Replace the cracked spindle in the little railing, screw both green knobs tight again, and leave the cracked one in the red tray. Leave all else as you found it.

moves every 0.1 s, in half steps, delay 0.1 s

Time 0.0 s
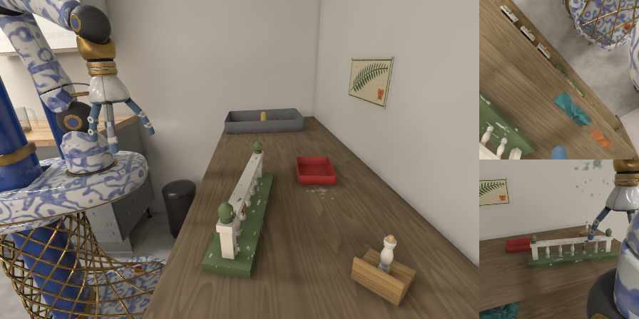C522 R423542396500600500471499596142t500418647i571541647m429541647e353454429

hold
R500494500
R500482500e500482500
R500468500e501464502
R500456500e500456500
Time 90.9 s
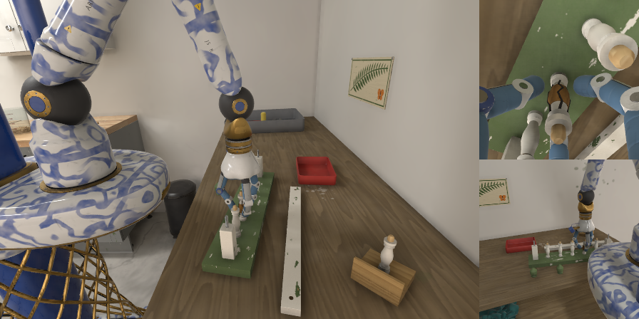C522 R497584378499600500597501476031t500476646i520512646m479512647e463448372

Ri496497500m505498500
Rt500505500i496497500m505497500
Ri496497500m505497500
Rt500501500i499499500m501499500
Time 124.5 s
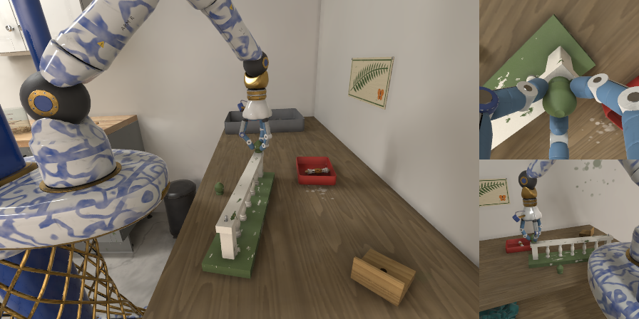C522 R511565438499600499599501486024t500481646i518510645m482510645e467455390

R504502499500620497500
R502502499500620497500
R502502499499618498500
R502502499500618500500
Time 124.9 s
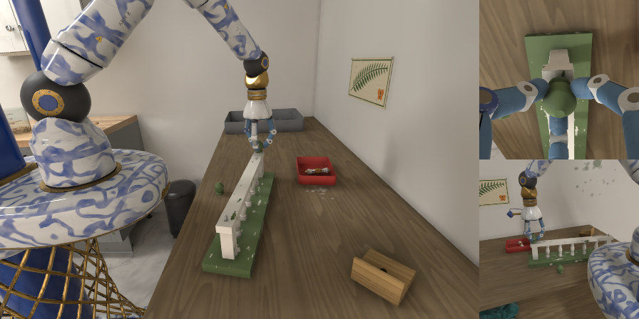C522 R512566438499600500551500414024t500481646i518510645m482510645e463453397

R502502499499618498500e484498524
R502502499499618498500
R502502499499610498500
R500502500500570500500
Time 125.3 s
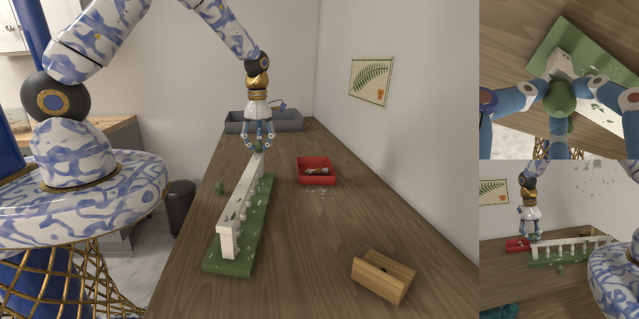C522 R512566438499600500476499403024t500481645i517510645m482510645e460453401

hold
R499502498500504500500
hold
Rt500508496i488496495m511493495
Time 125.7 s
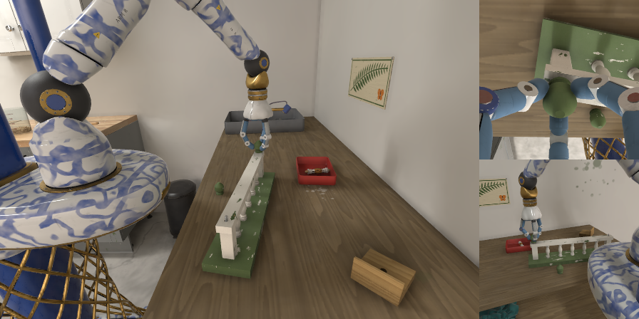C522 R512566438499600500447499415024t500481645i517510645m482510645e459452403

R500502500499498498500t500503499i496499499m504498499
R500502500499494498500t500499500i501500500m499500500
R499502498500482500500t500499500i501501500m499501500
R499502498498466501500t500498500i501501500m499501500
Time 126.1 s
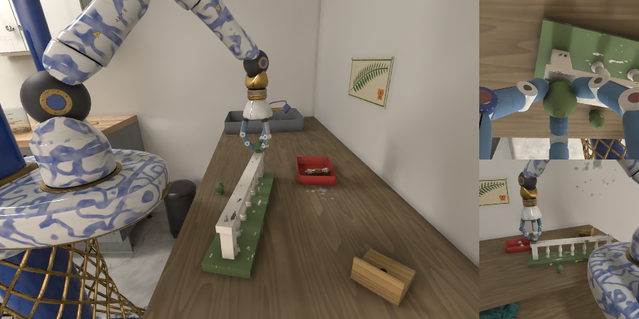C522 R512566438500600499450499413027t500480646i519511646m480511646e459452403

R499500498498432501500t500498500i501501500m499501500
R498498501501400502500
R500496500501386502500
R499496498500384500500t500498500i501500500
